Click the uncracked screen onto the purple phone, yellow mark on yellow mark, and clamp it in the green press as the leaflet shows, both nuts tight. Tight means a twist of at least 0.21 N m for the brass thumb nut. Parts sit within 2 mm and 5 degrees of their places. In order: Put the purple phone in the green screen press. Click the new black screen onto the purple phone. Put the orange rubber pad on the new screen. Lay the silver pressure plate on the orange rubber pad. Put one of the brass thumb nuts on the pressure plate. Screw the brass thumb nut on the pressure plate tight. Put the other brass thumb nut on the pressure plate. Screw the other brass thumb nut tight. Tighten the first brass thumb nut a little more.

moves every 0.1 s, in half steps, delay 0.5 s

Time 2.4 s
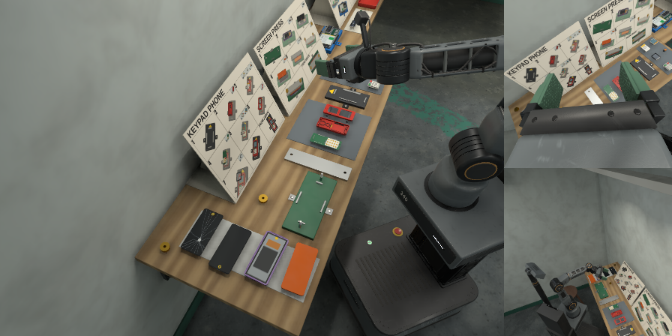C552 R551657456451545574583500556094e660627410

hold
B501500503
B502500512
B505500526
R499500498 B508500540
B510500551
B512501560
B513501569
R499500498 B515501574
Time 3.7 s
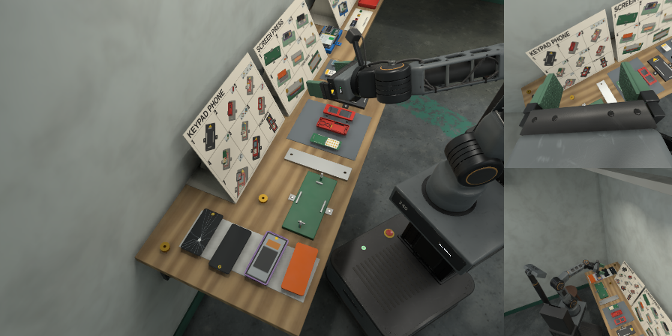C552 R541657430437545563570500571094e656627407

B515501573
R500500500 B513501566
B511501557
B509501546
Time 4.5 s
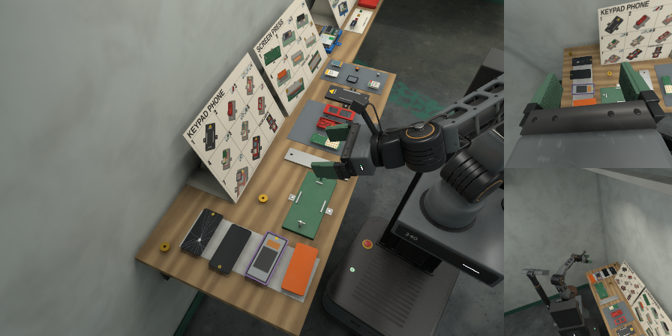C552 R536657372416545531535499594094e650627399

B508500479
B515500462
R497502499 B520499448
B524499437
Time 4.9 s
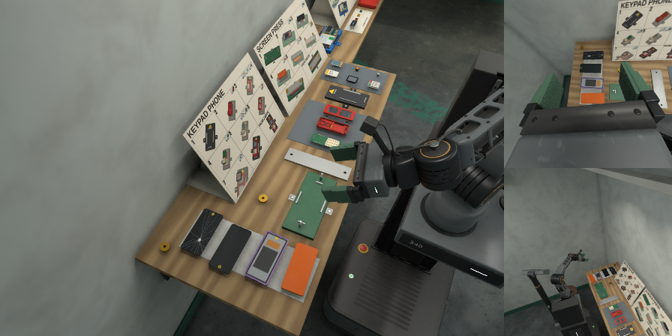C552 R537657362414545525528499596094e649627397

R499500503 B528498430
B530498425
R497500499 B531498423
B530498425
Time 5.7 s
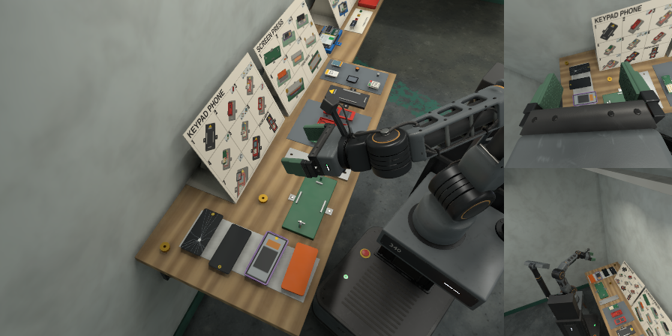C552 R519657384426545550555499583094e637627383

B509500479
R502500499
R502500499
hold
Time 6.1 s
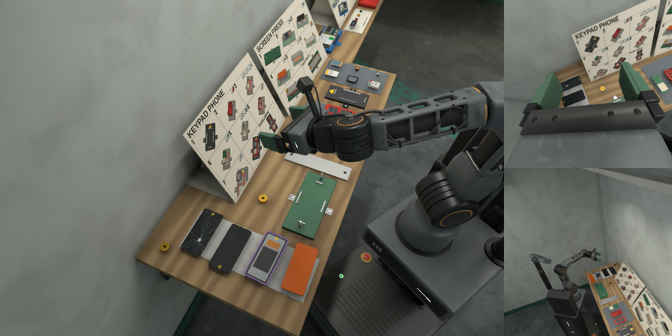C552 R512657399436545562570499572094e627627377

R499500498
hold
hold
hold
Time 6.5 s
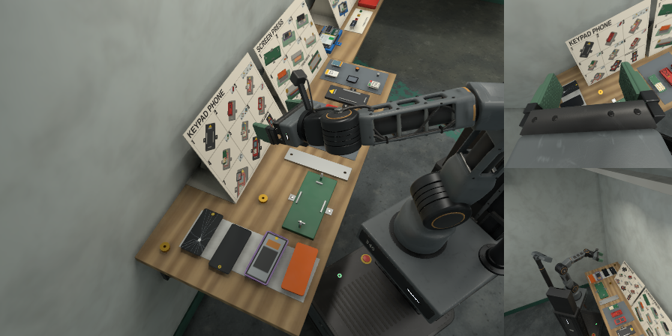C552 R511657402439545565572500569094e625627376

R499510494488506507500
R498524488473514514500
R496542480455526526500
R492556472439536535500
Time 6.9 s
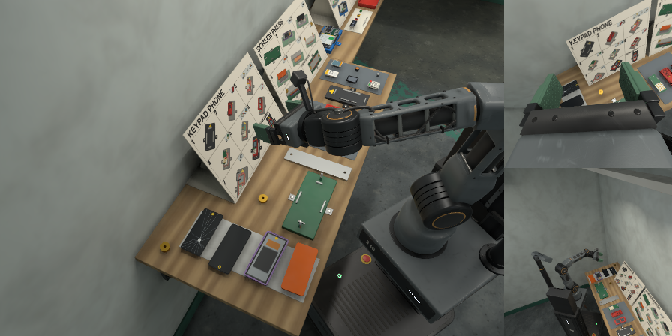C552 R510657402438545565572500569094e625627376

R492564468429544537500
R493566465427548537500
R495566464427552537500
R495568464427556534500
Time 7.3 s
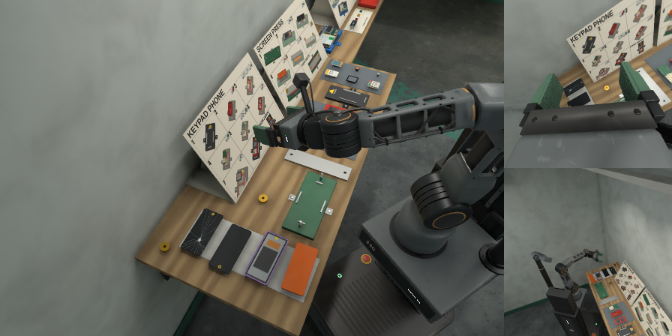C552 R510661399440550562578519560094e624627376

R493568465427558529500
R493568465430560526500
R493566465432564525500
R495566464433566522500
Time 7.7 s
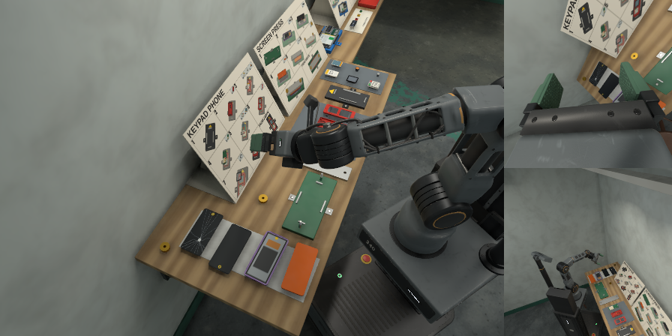C552 R509675392444564552579560511094e619626375

R495566464433570519500
R495566464436572516500
R493564465439572512500
R493564465439574509500
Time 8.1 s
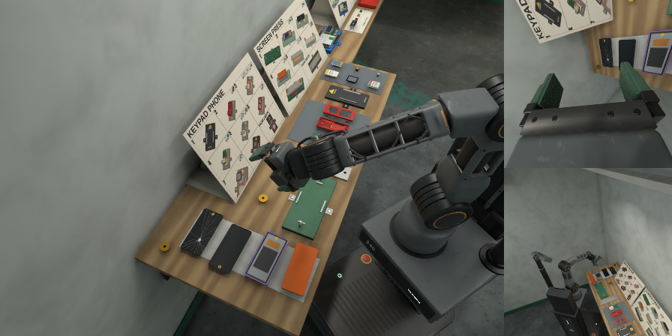C552 R507689385449577539556564447094e613626375

R495564464440576507500
R495564464441578504500
R495564464443578499500
R495564464445580495500
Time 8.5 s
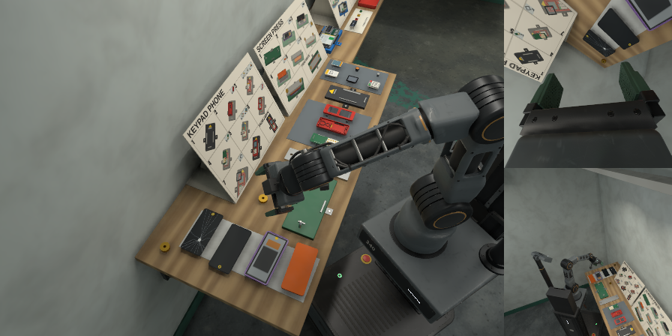C552 R506703378456586525510533406094e605627374

R495564464448582491500
R495562464451580489500
R494550472460564489500
R496538480472550490500
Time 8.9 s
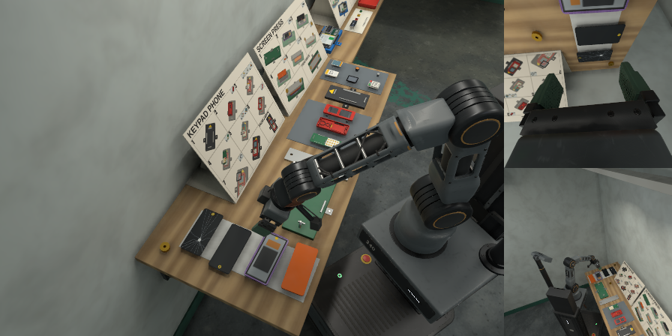C552 R504716370464593510455492411094e596628373

R498530483477542490500
R500532482477540490500
R497532481478540489500
R497530481478542489500
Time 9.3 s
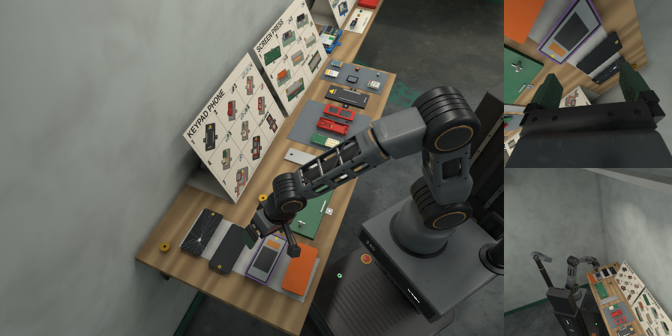C552 R503728364471596496418473450094e588631372

R497530481479542486500
R498530483479540486500
R499528485482536487500
R497526486485534488500
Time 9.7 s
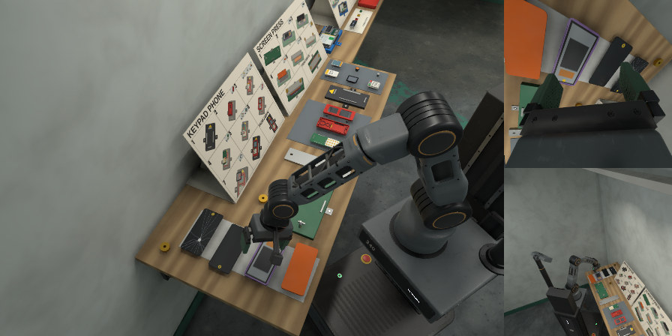C552 R503736359476596487404475487094e579634372

R497524486485532488500
R497524486485530488500
R499522489487528489500
R499518489490524489500
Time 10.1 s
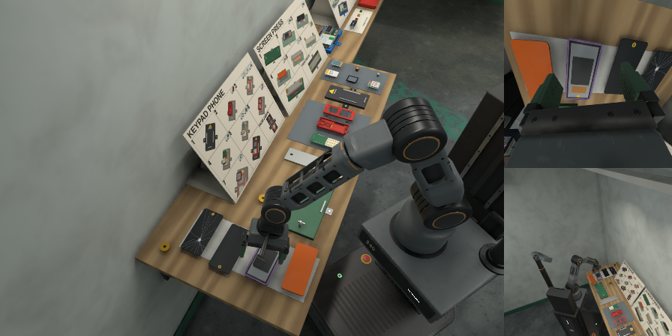C552 R502741356481596480403483515094e575636372

R499510494494514494500
hold
hold
hold
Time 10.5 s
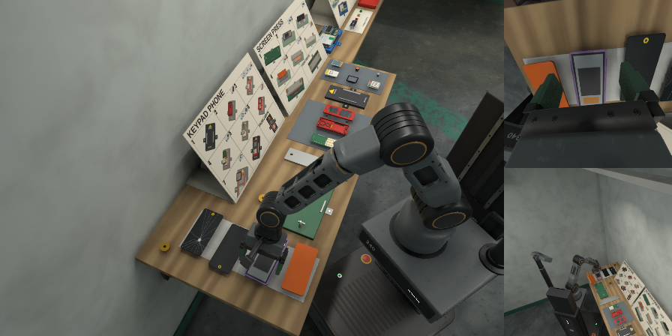C552 R501747353484595473409496541094e569640371

hold
hold
hold
R499514503500500500490
R499526507500498500500
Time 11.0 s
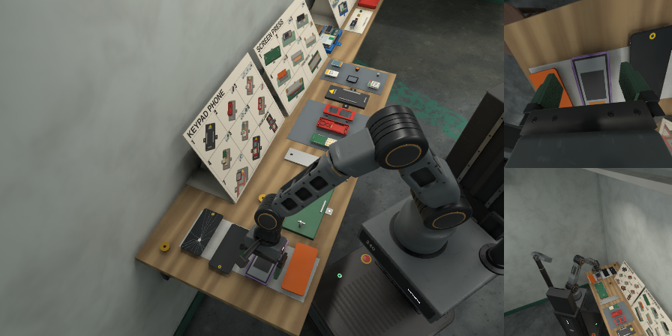C552 R501748352485595471411500546094e568641371

R498532510
R498526508
R500516504
hold
R500500500
hold
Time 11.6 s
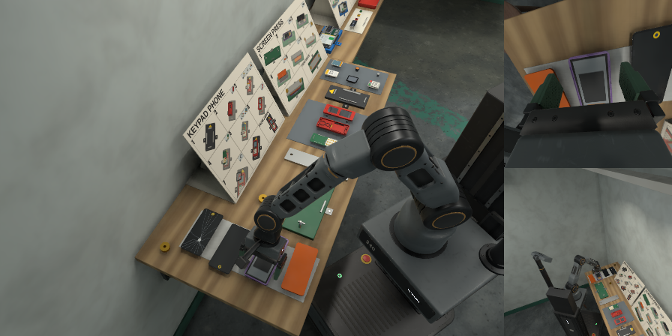C552 R501753353485595471411500546091e566643372

hold
hold
hold
R500506500
R501512497
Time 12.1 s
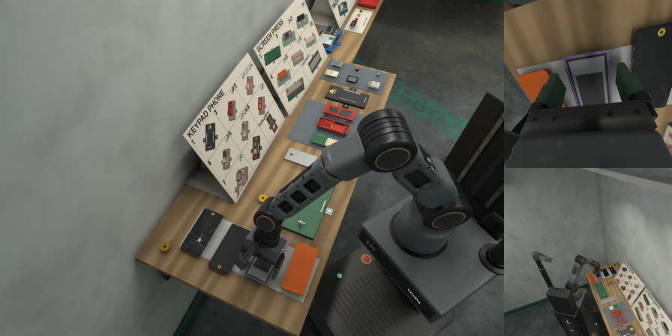C552 R501755354485595471411500546084e564644372

R501516497
R500516500
R500512500
R500508500
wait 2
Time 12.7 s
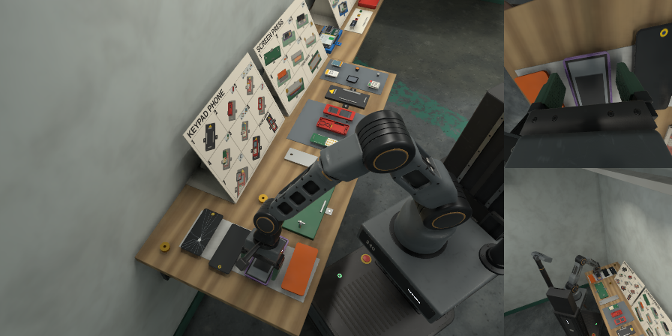C552 R501757353485595471411500546084e563645371

hold
R500500500500500500483
hold
hold
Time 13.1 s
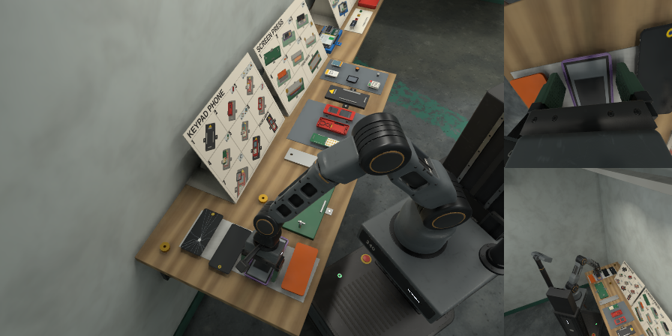C552 R501759353485595471411500546084e562646371

hold
hold
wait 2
R500500500500500500490
hold
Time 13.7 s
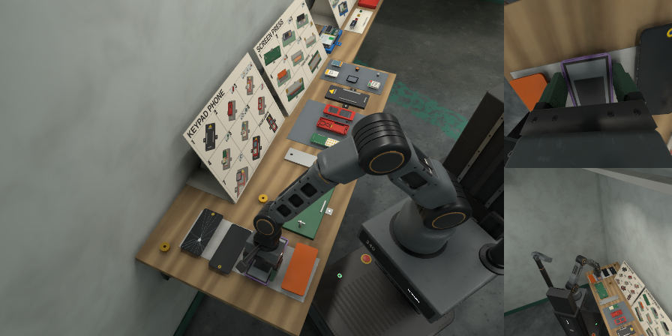C552 R501759353485595471411500545074e562646371

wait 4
R502482504
R505462509
R522440529
R540432549500498500500
R557438569
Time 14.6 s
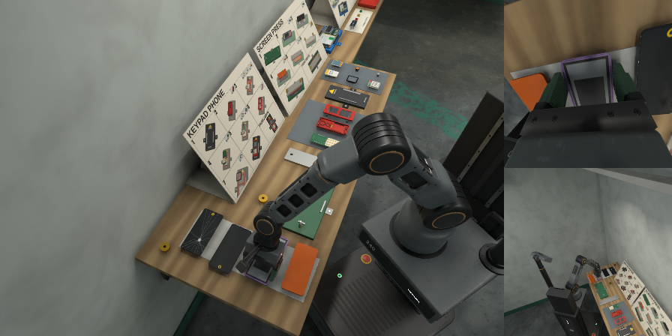C552 R501759353485595471411500545073e562646371

R565454581
R571470587501498497500
R573480590501496497500
R574490592
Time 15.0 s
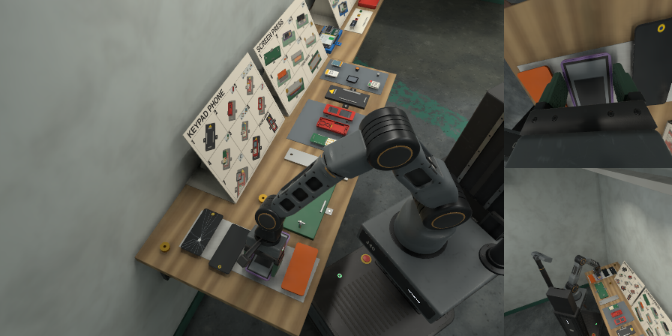C552 R504750357485595471411500546073e571639374

R575500594500498500500
R575516591500498500500
R570530585
R553550565502498499500
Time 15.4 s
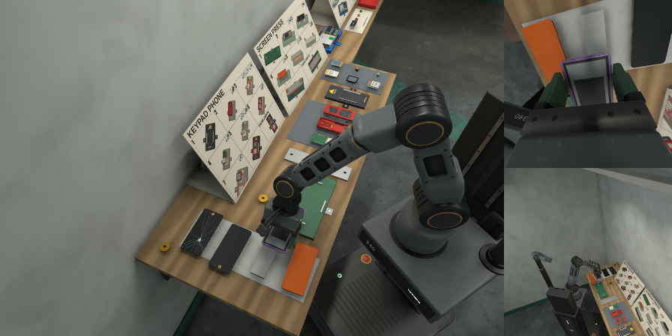C552 R518741374485594471410500544073e584632381

R535566540
R517562520
R506544508
R501520502
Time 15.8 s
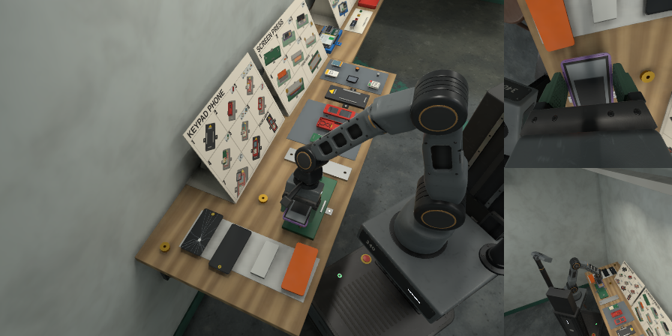C552 R533742393485594470410500543073e590631387

hold
R500500500
hold
hold
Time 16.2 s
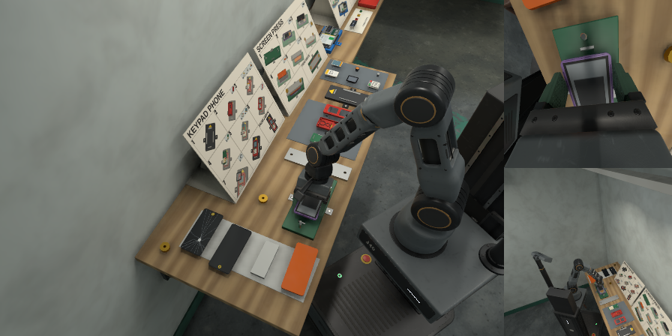C552 R539754401486594470409500542073e583635394

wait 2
R496498497
R494500497502500499500
R493504495
R494508497502502499500
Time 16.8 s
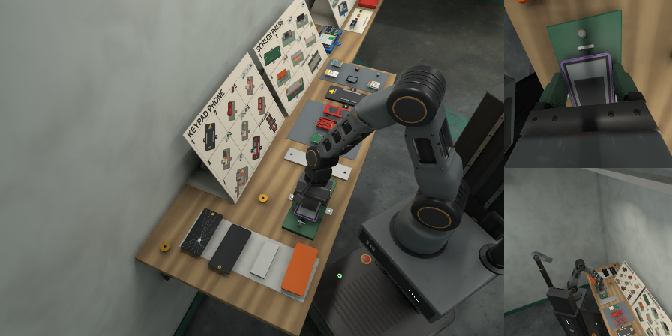C552 R539756401486594470409500542073e582635394

R496510497502502499500
R499510498
R500508500
R500506500
hold
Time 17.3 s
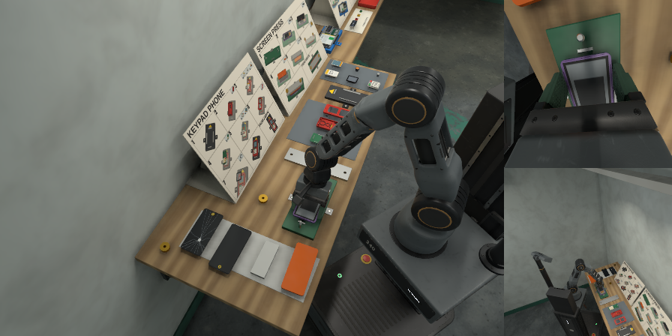C552 R538756400486595471409500542073e581636394

hold
hold
R500502500502500499510
hold
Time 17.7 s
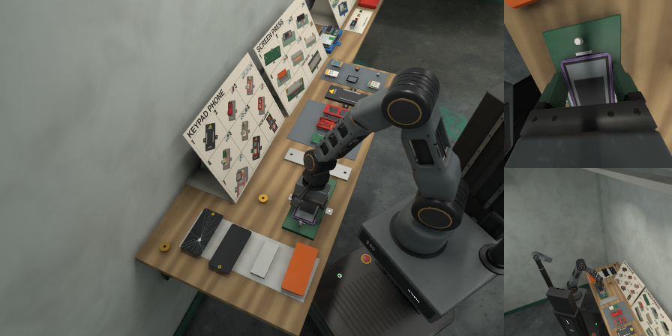C552 R537758400486595471410500543073e580637394

hold
hold
hold
hold
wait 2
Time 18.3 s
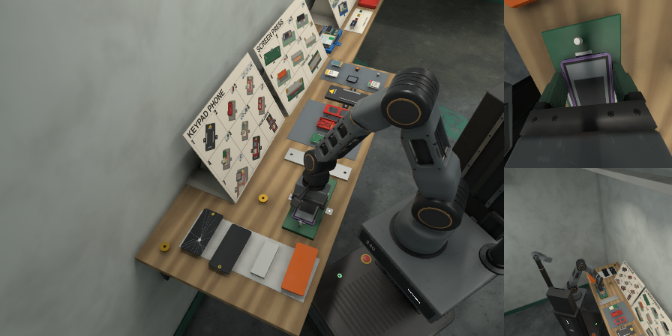C552 R537758400486595471410500543075e580637394

R500484500500500500496
R495468498
R475452486
R448448471
R427456457
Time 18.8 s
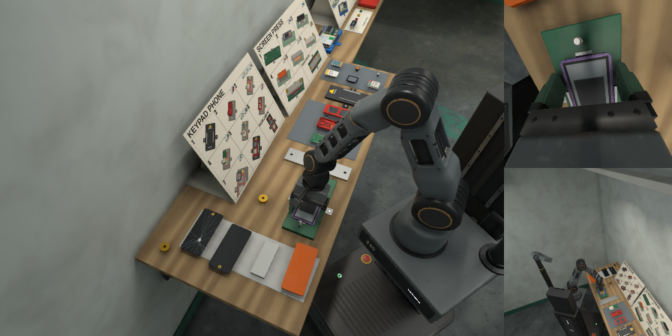C552 R537759400486595472410500543083e579637394

R415472450498502501500
R408488447
R406496446496500502500
R406502446
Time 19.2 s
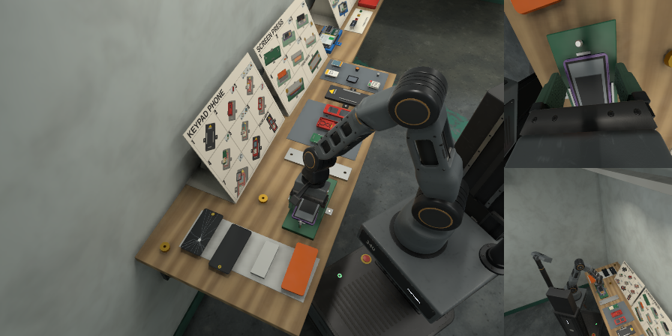C552 R534751398486595472410499543079e584634390

R407508448498502501500
R408512447498502501500
R408516447
R408520447496500502500
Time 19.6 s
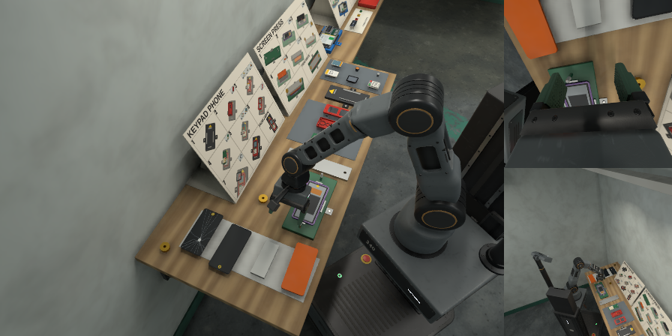C552 R516746388486595472410500544079e576637385

R409524448
R419526454
R433528463499502503500
R455526474
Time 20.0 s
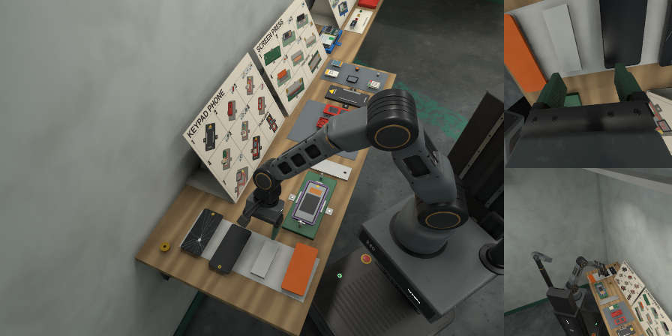C552 R497748376486595471410500544079e564644381

R472522485
R488512495
hold
R501502502
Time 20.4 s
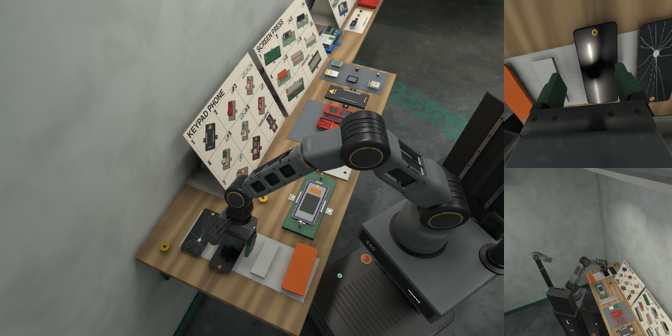C552 R479752366486594470410501544079e553655378

hold
hold
R500500500
hold
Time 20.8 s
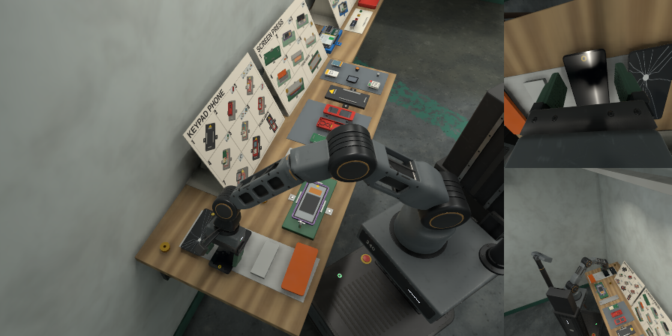C552 R474756363485594470411500545079e550659377

hold
R506500506
R510502511
R511508512
R506514508
R505514504
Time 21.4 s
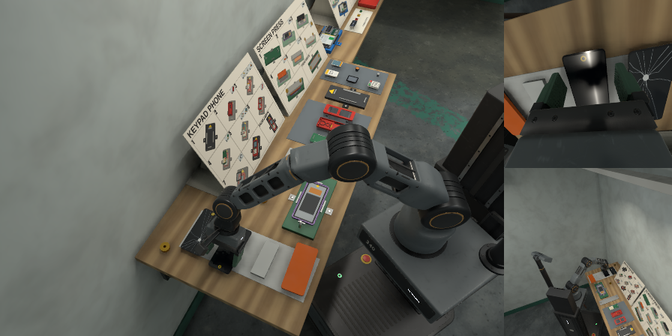C552 R474756363484594469411500545079e550659377

R503510501
hold
hold
R498500501500500500484
